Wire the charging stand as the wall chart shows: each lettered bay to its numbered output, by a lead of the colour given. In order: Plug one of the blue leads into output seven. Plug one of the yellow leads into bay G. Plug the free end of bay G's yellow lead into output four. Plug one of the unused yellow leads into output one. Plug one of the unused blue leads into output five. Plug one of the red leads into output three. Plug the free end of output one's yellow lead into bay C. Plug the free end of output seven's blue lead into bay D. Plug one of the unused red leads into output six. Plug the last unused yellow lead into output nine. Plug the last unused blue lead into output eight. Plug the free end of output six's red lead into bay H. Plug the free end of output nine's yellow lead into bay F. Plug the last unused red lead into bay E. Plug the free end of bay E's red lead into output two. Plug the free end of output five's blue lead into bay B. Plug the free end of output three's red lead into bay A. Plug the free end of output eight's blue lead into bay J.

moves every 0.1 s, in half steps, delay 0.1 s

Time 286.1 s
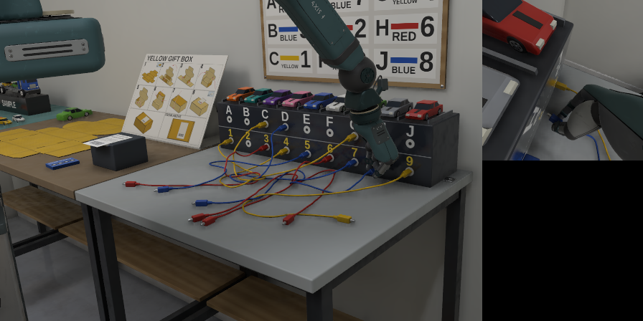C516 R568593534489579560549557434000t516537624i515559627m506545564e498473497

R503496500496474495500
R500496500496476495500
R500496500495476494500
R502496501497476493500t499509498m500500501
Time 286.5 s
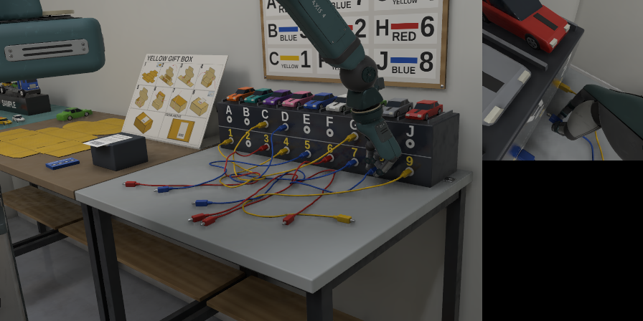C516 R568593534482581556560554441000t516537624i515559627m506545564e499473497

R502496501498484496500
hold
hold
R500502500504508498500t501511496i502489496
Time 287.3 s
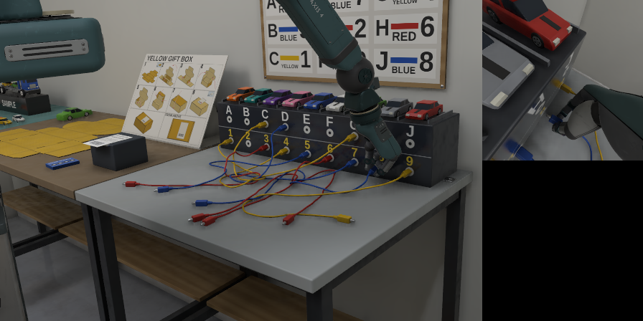C516 R568593534485581556564551443000t514538625i516559627m506545565e499471497

R505502503
R507500507
R509500509502502501500
R509498509500508507500
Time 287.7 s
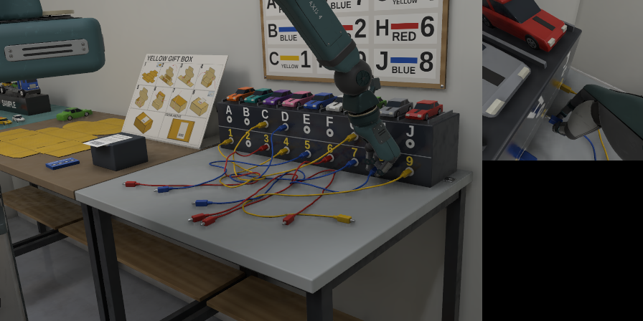C516 R569593535489580559561552441000t514538625i517559627m506545563e498472497

R509498509499514512500
R507498507500510510500t504517494i502482493
R505498506500504503500t506519493i503479492
Rt508521491i503477490
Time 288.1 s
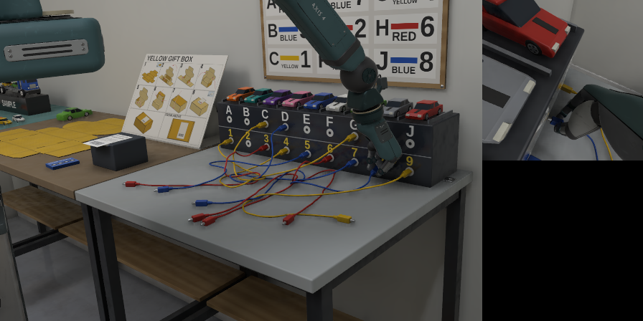C516 R570593536488580559554556437000t510538624i516559627m506545563e498475498

Rt509523490i504477490
R502498501500500500500t510524489i501475488
Rt510516494i497481492m500500499
Rt514510497i500487495
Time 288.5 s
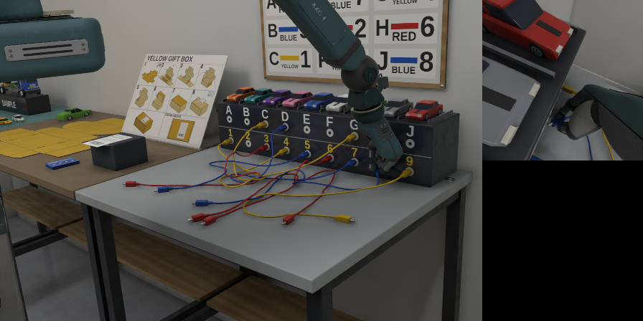C516 R570593537488580559554556437000t507543622i518555626m506545563e498475498

R497502498t514507499i500490497
R495504494t512506499i499491497
R493504493
R495502494t507511496
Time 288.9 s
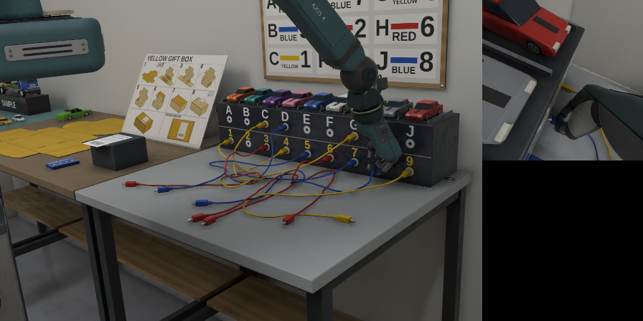C516 R570593536488580559554556436000t513539624i516557627m506545562e498475498

R493500493t506513496i502489496
R493500493t501509497i501492497
R495500494t499508497m500500501
hold
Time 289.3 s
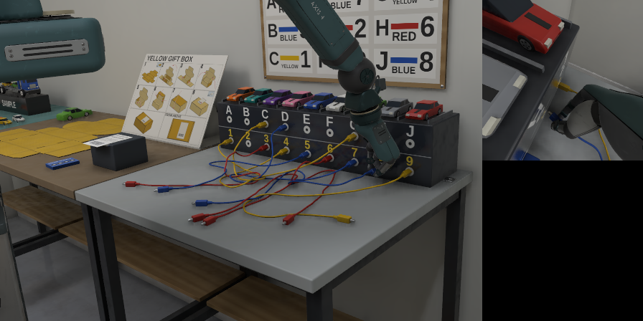C516 R568593535488580559554555436000t518539624i516558627m506545562e498473497

Rm500500502
hold
hold
R500498500498494499500
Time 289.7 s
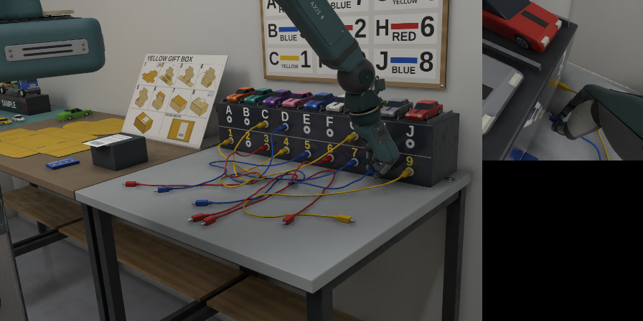C516 R568593534488580559554555436000t516538624i516559627m506545564e498473497

R501496498498484496500
R503494500496478492500t500508498
R500496500496476492500
R500496500496476492500t499509497
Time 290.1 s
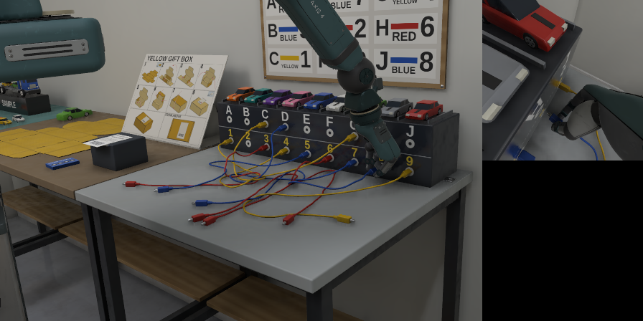C516 R568593534485581557561553441000t516537624i515559627m506545564e499472497

R500496500495478494500
R502496501496484495500
hold
R500500500
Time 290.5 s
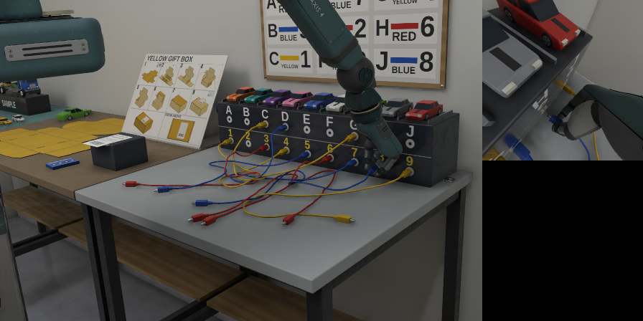C516 R568592534480583552571549449000t515537624i515559627m506545564e499471497

hold
Rm500500501
R500500500499504504500t501513496i502486496
R501500498499510509500t502515495i503484495m500500499
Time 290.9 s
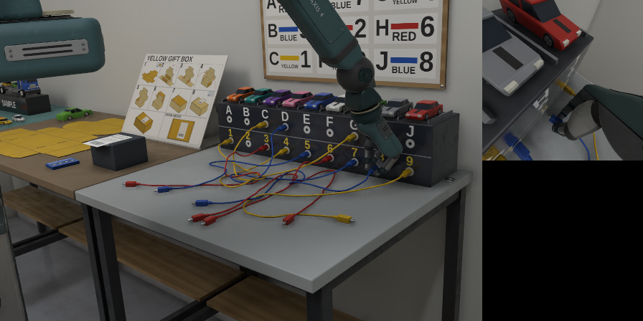C516 R568592534480583551572548450000t514537624i515559627m506545565e499471497

R503500500499514512500
R503500500499514512500m500500498
R503500502499510509500
R505500503
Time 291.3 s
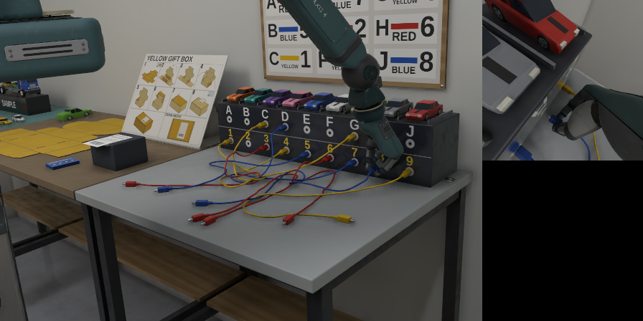C516 R568592534479582553564553444000t514537624i516559627m506545564e499474497

R507498507
R509500509
R509500509499506504500
R507500507499514512500
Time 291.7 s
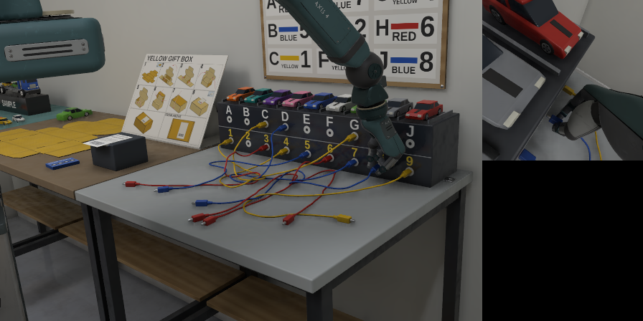C516 R569592535478582553562554443000t514537624i517559627m506545563e498476497

R507496507499514509500t503515495i502484494
R505498506499506504500t504518494i502481493
Rt506520492i503478491
Rt507522491i505475490
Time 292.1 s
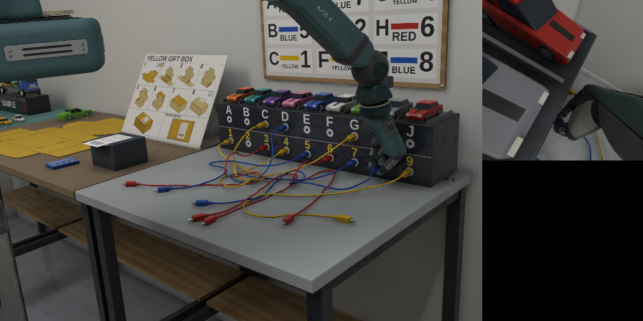C516 R570592536477581554554557438000t511538624i516559627m506545563e498481497

Rt507524490i505473488
R500500500t508522492i505475490
R496502495t507520493i504477491
R493502493500500500500t507518493i504479492
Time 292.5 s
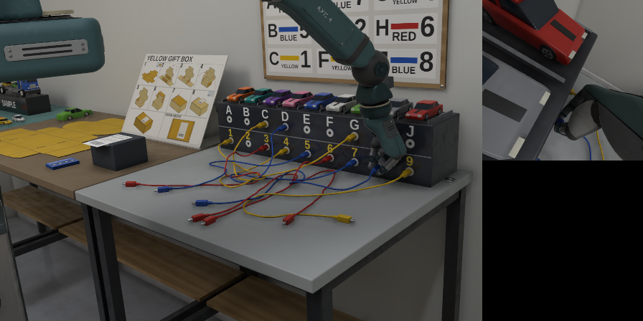C516 R570592536477581554554557438000t511539624i515559627m506545563e498481497

R491502491t505516494i502481493
R494500491t505510497i498487496
R494500491t505508498i499490497
R495500494500502500500
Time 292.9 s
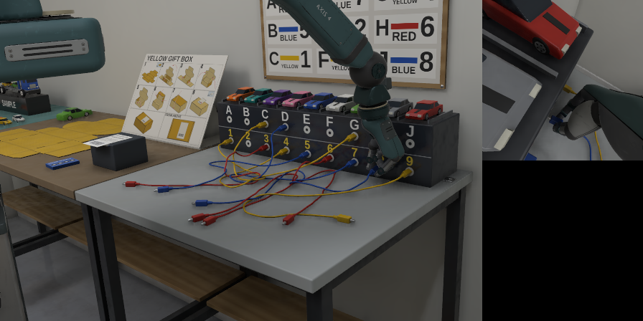C516 R569593534477581554554557438000t514538624i516559627m506545563e498478497

Rt502510497i501490497m500500501
R500498500500500500500t501510497
hold
Rm500500501
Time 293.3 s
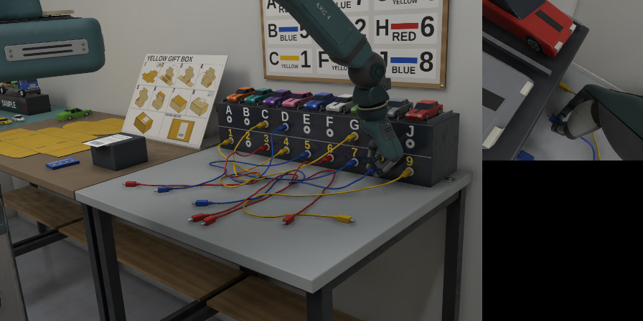C516 R568593533477581554554557438000t516537625i516559627m506545564e499477497

R495498494502490490500t501514495i502486495
R485494487504480476500t501515495i502485495m500500499
R479492481504472466500t502516494i503484494
R477492481504472463500t502519493i503481493
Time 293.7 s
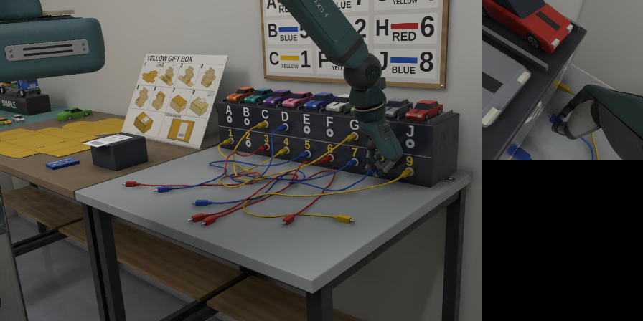C516 R567592532480582554562553442000t515537625i515559627m506545564e499472496

R477492481502472462500t502521492i504478492
R477492481499472463500t502523490i504476490
R477492481498474462500t503526489i505473489
R475494483496476461500t504528487i502471486
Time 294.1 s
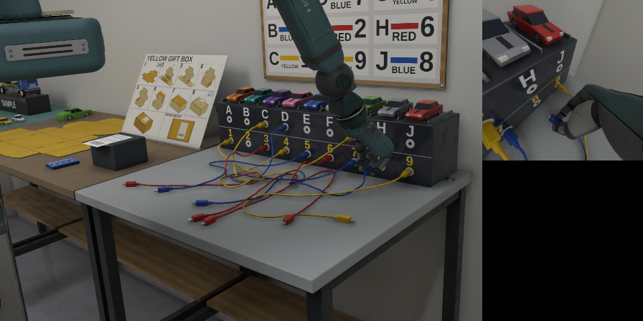C516 R563591528491585552584534458000t514538624i519558627m506545563e498462495

R477498484496476461500i502471486
R478506487493478461500t508526488
R484518489493484471500
R490528493496492485500
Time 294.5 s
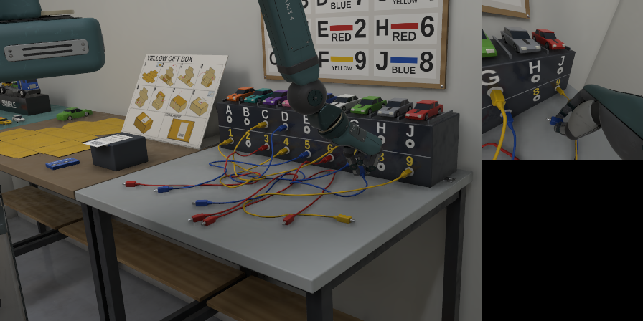C516 R559590524506587548596508473000t511539624i517558627m506545563e499461494

R497522498499496494500t509525489i504473488
Rt508518494i502480493m500501499
R500502500t508513496i502485495
Rt506514495
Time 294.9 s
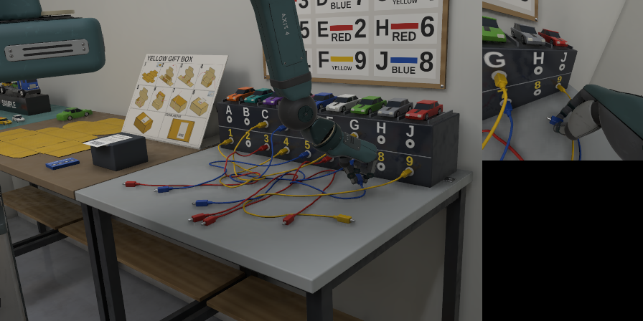C516 R558594523511588547597500477000t513538624i516559627m506545563e499465494

Ri502485495
R500502500t501512496i501487496
R500506497500500500500t501509497i501489496
R498512496t500508498i501491497m500499501
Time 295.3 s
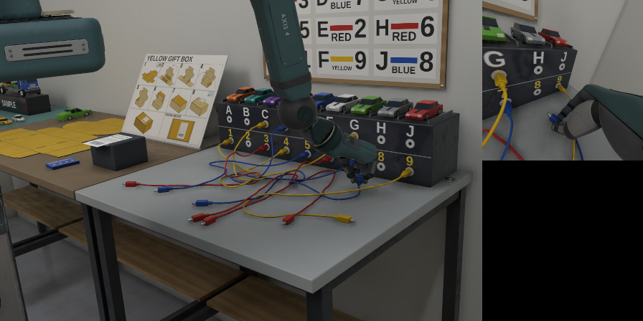C516 R558594523511588547597500477000t516538624i515559627m506546562e499465494

R499516494t500507498m500499502
R499516494500502500500t500506498i501492498m500499503
R499514494m500499503
R500514497m500499503
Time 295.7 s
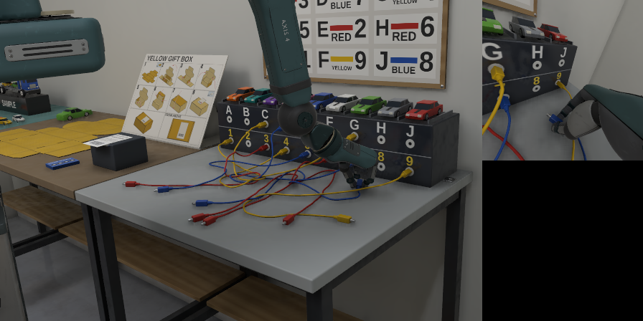C516 R557597523511588547597500477000t516536625i515559627m506545564e500468493

Rt500507498
Rm500500502
hold
hold
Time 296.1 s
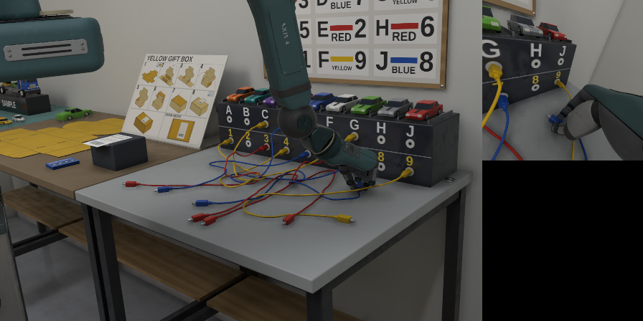C516 R558598522512588547597500477000t516536625i516558627m506544567e500469493

Rt499509498
Rt500505499i501496499
R498508499t500501500i500499500
R498500499t500498500i500502500
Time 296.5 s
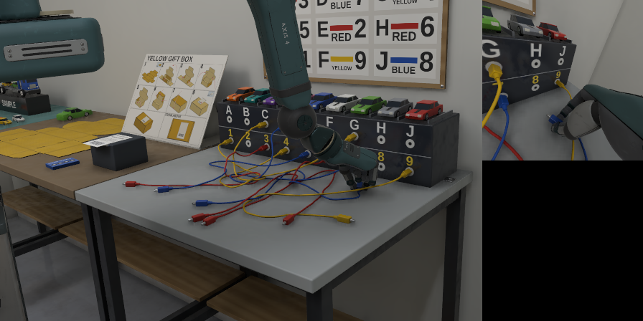C516 R558598522512588547597500477000t516536625i516558627m506544568e500469493

R498486499t500495500i499504500
R500472500t500491499i499510499m500500501
R500464500t499491499i499508498m500499503
R500462500t499496500i499504499m500499504
